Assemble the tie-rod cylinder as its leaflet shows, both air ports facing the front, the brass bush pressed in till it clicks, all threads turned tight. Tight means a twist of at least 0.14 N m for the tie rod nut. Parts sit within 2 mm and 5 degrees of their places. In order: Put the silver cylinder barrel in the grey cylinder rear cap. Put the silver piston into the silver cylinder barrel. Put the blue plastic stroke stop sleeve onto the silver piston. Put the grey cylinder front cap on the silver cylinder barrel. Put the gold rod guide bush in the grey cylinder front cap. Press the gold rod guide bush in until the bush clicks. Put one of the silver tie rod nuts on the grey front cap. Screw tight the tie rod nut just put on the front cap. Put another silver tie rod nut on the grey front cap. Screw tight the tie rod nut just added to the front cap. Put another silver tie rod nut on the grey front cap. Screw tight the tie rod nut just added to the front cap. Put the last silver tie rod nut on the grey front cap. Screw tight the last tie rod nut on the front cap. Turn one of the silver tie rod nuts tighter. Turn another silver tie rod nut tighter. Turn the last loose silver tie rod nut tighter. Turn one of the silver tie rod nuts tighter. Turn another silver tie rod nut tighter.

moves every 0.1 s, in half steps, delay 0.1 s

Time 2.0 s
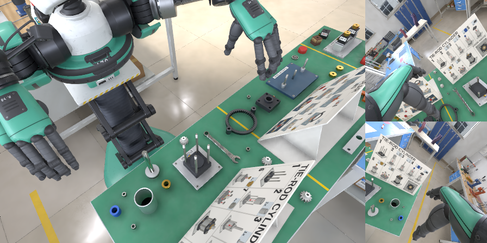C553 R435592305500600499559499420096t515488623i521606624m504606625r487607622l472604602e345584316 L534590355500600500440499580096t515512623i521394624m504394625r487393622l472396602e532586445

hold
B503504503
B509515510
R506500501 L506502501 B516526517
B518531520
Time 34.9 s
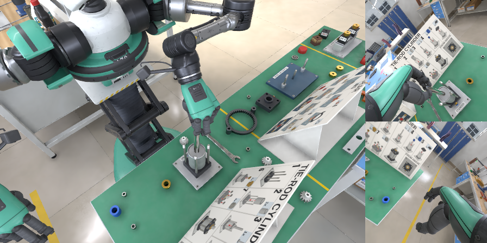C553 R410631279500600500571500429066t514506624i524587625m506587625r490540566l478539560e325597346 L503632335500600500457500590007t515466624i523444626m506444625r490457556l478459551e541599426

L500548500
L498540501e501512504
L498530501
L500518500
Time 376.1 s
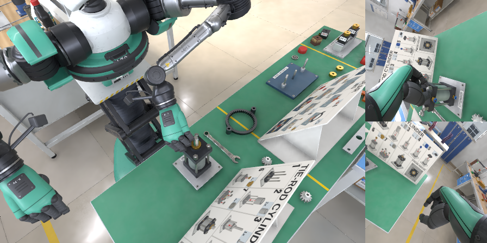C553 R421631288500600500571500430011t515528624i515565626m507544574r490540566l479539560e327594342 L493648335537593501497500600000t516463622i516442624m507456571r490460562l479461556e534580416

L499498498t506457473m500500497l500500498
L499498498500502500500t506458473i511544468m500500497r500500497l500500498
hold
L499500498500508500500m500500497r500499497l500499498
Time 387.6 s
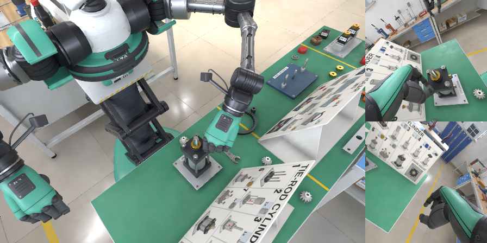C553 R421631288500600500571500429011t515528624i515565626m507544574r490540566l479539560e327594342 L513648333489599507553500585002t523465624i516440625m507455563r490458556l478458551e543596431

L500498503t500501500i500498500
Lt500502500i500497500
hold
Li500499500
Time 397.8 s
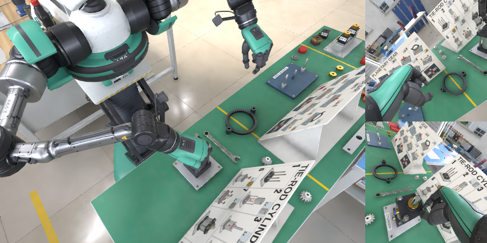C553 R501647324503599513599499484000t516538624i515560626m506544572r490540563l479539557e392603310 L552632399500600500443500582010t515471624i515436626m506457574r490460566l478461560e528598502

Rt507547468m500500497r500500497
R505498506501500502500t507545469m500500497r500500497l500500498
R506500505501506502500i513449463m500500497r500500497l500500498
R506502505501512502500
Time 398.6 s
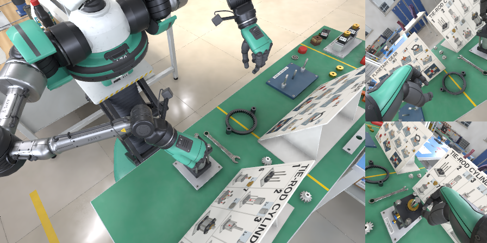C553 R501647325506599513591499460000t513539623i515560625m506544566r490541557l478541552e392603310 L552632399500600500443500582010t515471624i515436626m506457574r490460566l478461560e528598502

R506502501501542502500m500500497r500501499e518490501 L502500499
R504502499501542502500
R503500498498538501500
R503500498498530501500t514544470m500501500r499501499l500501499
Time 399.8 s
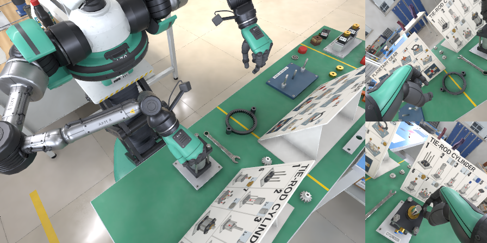C553 R502646325510599510571500430000t509538623i516560625m506545563r490543556l478542551e397601310 L552632399500600500443500582010t515471624i515436626m506457574r490460566l478461560e528598502

R499494498t500500499i500503500
Rt500500499i499503500
Rt500498499i499504500
Ri500502500 L500500500
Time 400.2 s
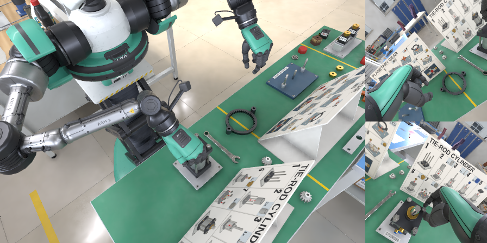C553 R502646325510599510571500429003t508536622i516564625m506545563r490542556l478542551e397601310 L552632399500600500443500582010t515471624i515436626m506457574r490460566l478461560e528598502

Ri500499500
Rt502495501m500499503r500499502l500499502
Rt504495502m500500504r500499503l500499503
Rt505496502i499500500m500499507r500499507l501498506
Rt504498501m500500503r500499506l501499503
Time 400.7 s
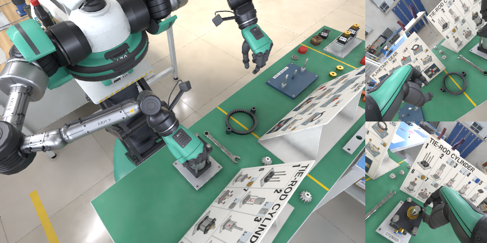C553 R502646325510599510571500429008t511531623i516563625m506545566r490541558l478541553e397601310 L552632399500600500443500582010t515471624i515436626m506457574r490460566l478461560e528598502

R498496501t503498501i499502500m500498505l501497504 L501500502
R498476501m500499504r500500502l501499503 L513498511
R500452500500498500500i500501500m500499504r500500502 L525494521
R501428502t501499500r500500502 L533492528e486512515
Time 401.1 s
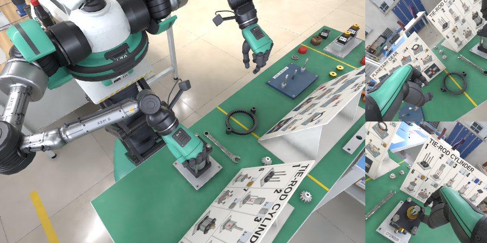C553 R502641325510599510571500430010t514529625i515565626m506543572r490540564l479539558e397599310 L555632401500600500443500582010t515471624i515436626m506457574r490460566l478461560e527598503

R502418503497492500500m500501502r500500502l500500501e506460501 L531494529e487514512
R501442512492474499500l500500501 L527496523
R500470517484456499500 L518494514
R499494523482446499500
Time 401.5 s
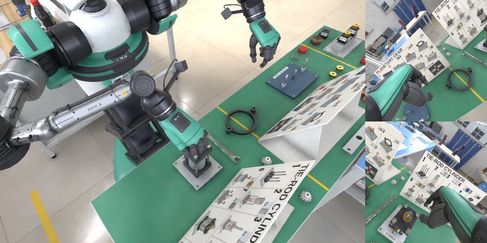C553 R502629327510599507580496440011t515528624i515565626m506544574r490540566l479539559e396594310 L560631405500600500443500582010t515471624i515436626m506457574r490460566l478461560e525600506

R501498522483444497500 L501498502
R501502522483444497500
R501502522483444497500
R501502524483444497500e490502500
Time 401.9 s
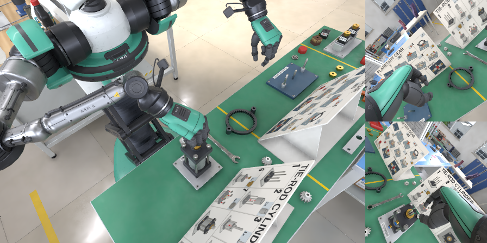C553 R502629331510599496597489478011t515528624i515565626m506544574r490540566l479539559e393596310 L561631406500600500443500582010t515471624i515436626m506457574r490460566l478461560e525601506

R499502523483444497500e493500500
R501502522482444496500e494502499
R501504522482446496500
R498502521483446497500
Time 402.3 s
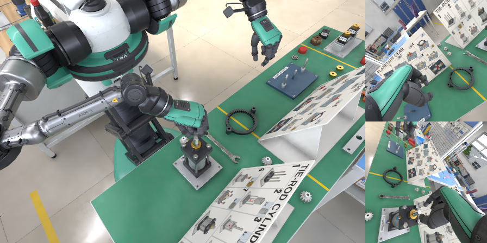C553 R502629336516598487596488526011t515528624i515565626m506544574r490540566l479539559e392596310 L561631406500600500443500582010t515471624i515436626m506457574r490460566l478461560e525601506

R499500523483444497500
R499502523482442499500
R501504522482444499500
R500502520483444497500
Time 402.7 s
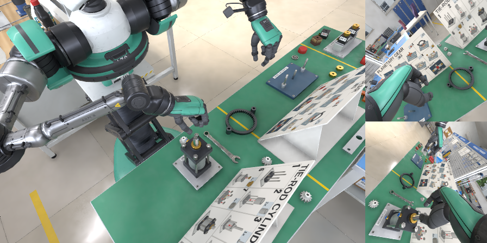C553 R503629340523596482580492559011t515528624i515565626m506544574r490540566l479539559e394598310 L561631406500600500443500582010t515471624i515436626m506457574r490460566l478461560e525601506

R500508520483446497500e517506503
R498528514486460498500
R499548508492476499500
R498548504
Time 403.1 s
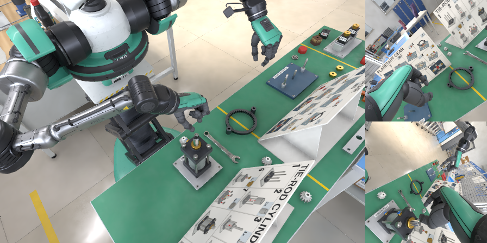C553 R503634344531593480556499583011t515528624i515565626m506544574r490540566l479539559e397601310 L561631406500600500443500582010t515471624i515436626m506457574r490460566l478461560e525600506

R500534500
R500518500500500500500
hold
hold
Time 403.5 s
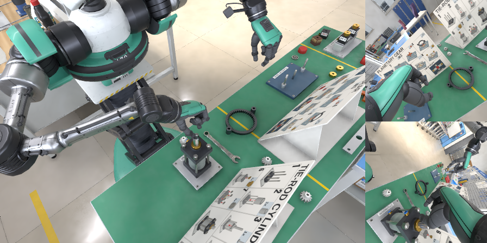C553 R503640344532593480554500584011t515528624i515565626m506544574r490540566l479539559e397604310 L561631406500600500443500582010t515471624i515436626m506457574r490460566l478461560e525600506

hold
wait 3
R498500501500506500500t500503499i500497499
R500500503500514500500t501509498i501491498m500500498r500500498l500500499
R501502502500524500500t500504499i500496499m499500500r500499500l501500500
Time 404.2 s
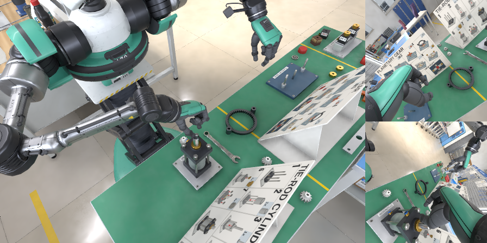C553 R503640344530593478560500580004t515533623i516560624m506544573r490540565l479539559e396603310 L561631406500600500443500582010t515471624i515436626m506457574r490460566l478461560e525600506

R501504502500532500500t501510497i502491497m500500498r500500498l500500499
R501504502500536500500t499496501i499504501m500500501r500500501l500500501e499484498
R501502502499536498500
R501504502498536501500t499493502
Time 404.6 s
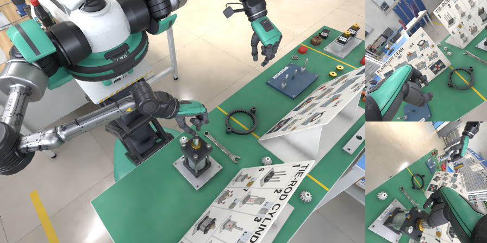C553 R503641344525593472576499565004t515533623i516561625m506544574r490540566l478539559e396601310 L561631406500600500443500582010t515471624i515436626m506457574r490460566l478461560e525601506

R501504502498536501500
R501502502500534500500
R501502502499532498500
R501506502499526498500
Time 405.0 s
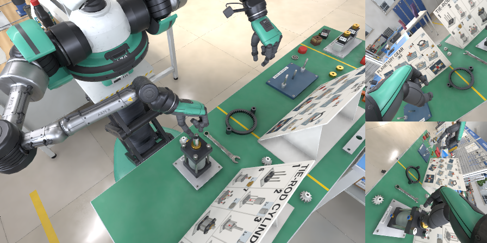C553 R503642344516593466591499541009t515530624i515563625m506544574r490540566l478539560e398600310 L561631406500600500443500582010t515471624i515436626m506457574r490460566l478461560e525601506

R501510502500518500500
R498516501498510501500
R498518501
R498512501
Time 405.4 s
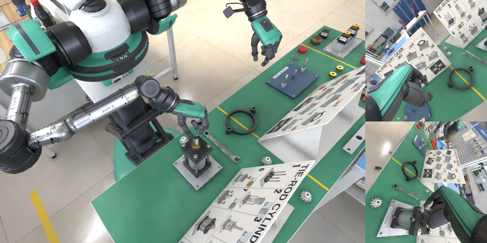C553 R503645345513593465594500535009t515530624i515563625m506544574r490540566l478539560e400601311 L561631406500600500443500582010t515471624i515436626m506457574r490460566l478461560e525601506

R500504500
hold
hold
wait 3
R500502500500508500500t500505500i500496500
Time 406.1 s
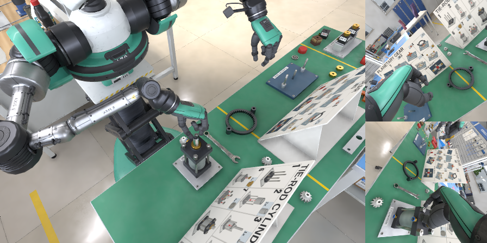C553 R503646344514593465594500535009t515530624i515563625m506544574r490540566l478539560e400602311 L561631406500600500443500582010t515471624i515436626m506457574r490460566l478461560e525601506

R501504502500514500500
R502504503
Rt500504500i500501500
R502500499500502500500t501507498i501493498
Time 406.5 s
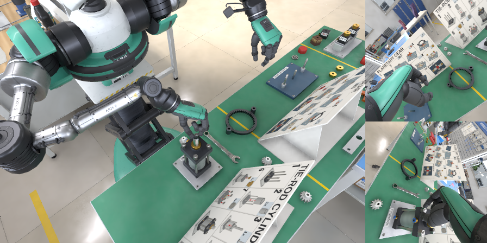C553 R503646345511593464596500529003t514534624i516560625m506544574r490540566l478539560e402602311 L561631406500600500443500582010t515471624i515436626m506457574r490460566l478461560e525601506

Rt503525490i504475489m500500498r500500498l501501498
Rt506540477i509460476m500500497r500500497
Ri507462477m500500497l501500497
Rt507539477m500500497r500500497l501500497
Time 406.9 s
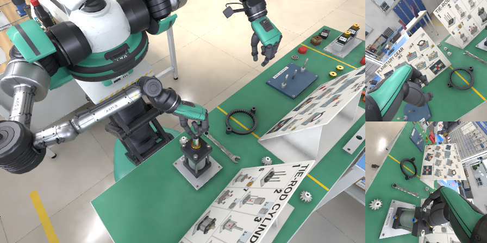C553 R504646345511593464596500529000t513536624i517557625m506544571r490540563l479539557e402602311 L561631406500600500443500582010t515471624i515436626m506457574r490460566l478461560e525601506

R500500500500502500500t507535481i506468481m500500497r500500497
R502500499500508500500t507534482i506468482m500500497l500500498e506492501
R502502499500514500500t506527487i504475487m500500497r500500497l500500498
R503502500498528501500t506523491i504480491m500500497l500500498
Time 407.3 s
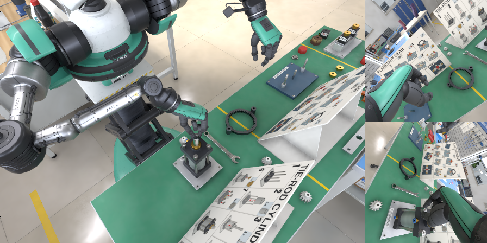C553 R504647345509593464598499521000t514536624i517557625m506544567r490540560l479540554e403601311 L561631406500600500443500582010t515471624i515436626m506457574r490460566l478461560e525600506

R503502500498540501500t506529487i504475487m500500497r500501497l500501498
R504502499498546501500t507533483i507470483m500500497r500501497l500501498
R504502499498546501500t508538479i508466480m500500497l500501498
R502502499500540500500t509542475i508463476r500501498
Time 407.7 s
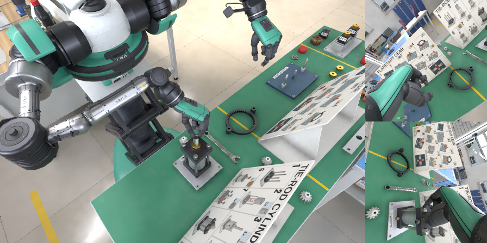C553 R504647345497593463600500492000t512535624i516556624m507544564r490541557l479541552e412602313 L561631406500600500443500582010t515471624i515436626m506457574r490460566l478461560e525600506

R502502499500532500500t511546470i509460472m500501498l500501499
R500502497498520501500t513548468i510459470r499502499
hold
hold
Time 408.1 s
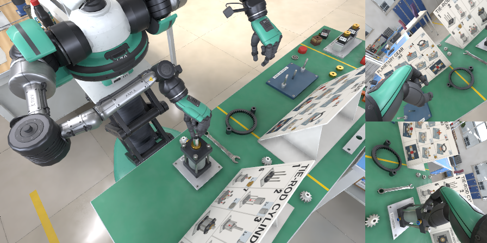C553 R504647345492593464597499477000t510535623i517556624m507545562r490542556l478542551e416603315 L561631406500600500443500582010t515471624i515436626m506457574r490460566l478461560e525600506

R499500498t511539479i506467480
R498498497500498503500t504515495i502488495
R496496498t500499500i500501500r500499500
R496494498i499502500
Rt499498500i499501500
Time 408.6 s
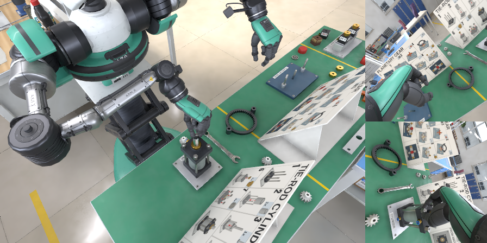C553 R504646345492593464597500477003t511534624i517559625m507545562r490542556l478542551e415602315 L561631406500600500443500582010t515471624i515436626m506457574r490460566l478461560e525600506

R497496500t500498500i500501500
Rt500497500i500501500
Ri500501499
hold
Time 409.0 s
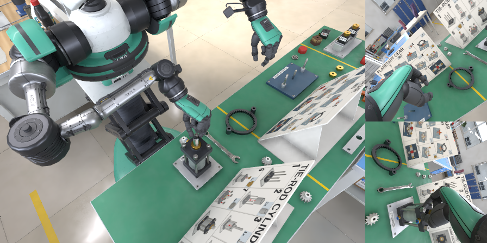C553 R504646345492593464597500477007t510531624i516561625m507545562r490542556l478542551e415602315 L561631406500600500443500582010t515471624i515436626m506457574r490460566l478461560e525600506

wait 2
Ri500499500
R500500500500496500500t505502501i499506501m500498512r500499510l501497509
R498502501500482500500t505504501e481494491
R496504501502466499500i499505501
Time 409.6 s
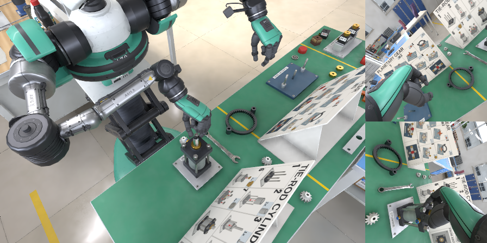C553 R504646345494593463599500483007t514532624i516566625m507543571r490540563l479539558e414602314 L561631406500600500443500582010t515471624i515436626m506457574r490460566l478461560e525600506

R496502501502458499500t501505500i499503501r500500503l500500502
R497500500502460499500t500505500
R500500500500476500500t500501500i499500500
Rt501513495i502486496m500500499r500500499l500501499
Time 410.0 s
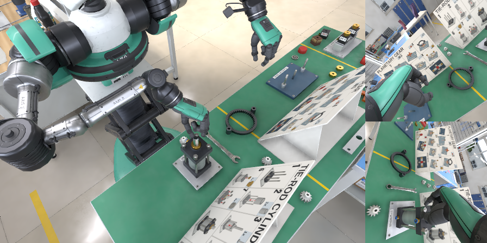C553 R503646345504593462600500509006t515535625i515569626m507543574r490540566l479539560e407602312 L560631406500600500443500582010t515471624i515436626m506457574r490460566l478461560e525601506

R504500499t504530485i505469488m500500497r500500497l501500498
Rt507545471i509457475l501500497
Rt508547467i507461474m500500497r500500497l501500497
Rt507547468m500500497r500500497
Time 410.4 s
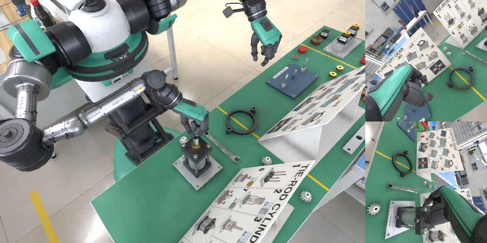C553 R503647345503593463600500509000t515538624i517559623m507543571r490540563l479539557e407602312 L560631406500600500443500582010t515471624i515436626m506457574r490460566l478461560e525601506

Rt508547468i508461474m500500497r500500497l501500497
R504498499500502500500m500500497r500500497
R504500499500508500500m500500497r500500497l500500498
R506502501500516500500m500500497r500501497l500500498
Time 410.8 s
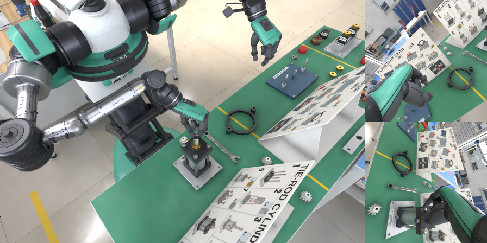C553 R503647345502593463600500505000t514538624i516559623m507543567r490540559l479539554e407602312 L560631406500600500443500582010t515471624i515436626m506457574r490460566l478461560e525601506

R507502500500528500500
R507502500500540500500m500500497r500501498l500501498
R509500499497548500500e550494518
R508500497497548500500
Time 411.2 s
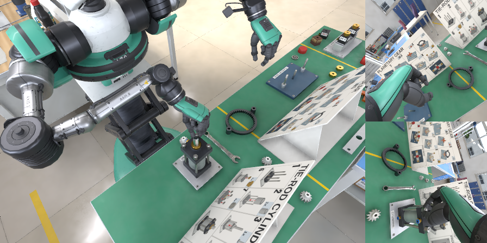C553 R504647345491593464597500477000t510538623i517558622m507543564r490541557l479540552e415602315 L561631406500600500443500582010t515471624i515436626m506457574r490460566l478461560e525600506

R506500495498542501500t514547467i508463476m500501499r500501499l500501499
R505500496498534501500
R502500496498520501500
R502500496t517547467i507464477m500501499r499502499l500501500
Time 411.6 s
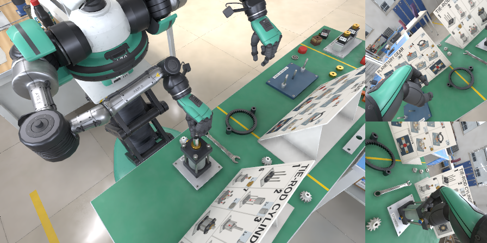C553 R504647345485593466591500459000t509538623i517557622m507544563r490542556l478541551e421602318 L561631406500600500443500582010t515471624i515436626m506457574r490460566l478461560e525600506

hold
hold
R502498496t509528488i502480491r500499500
R502496496t499500500i500499500m500499501l500499500
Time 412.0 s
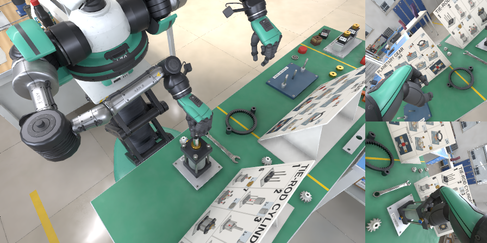C553 R504647345485593466591500458000t510538623i519557622m507545562r490543556l478542551e421602318 L561631406500600500443500582010t515471624i515436626m506457574r490460566l478461560e525600506

R502494499500500500500t499499500i499501500
R498494501t499499499i496503500
Rt500500499
hold
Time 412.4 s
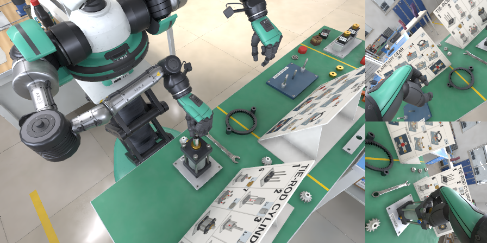C553 R504646345485593466591500459002t508535623i518560623m507544563r490542556l478541551e421602317 L561631406500600500443500582010t515471624i515436626m506457574r490460566l478461560e525600506

Ri499500500
Rt507503500i498505502m499500511r500498510l501498508
Rt507508499i498500501m499500508r500499507l501499506
Ri499499500m500500502r500500502l501500502
Rt504493501i499501501m500500502r500501503l500500503
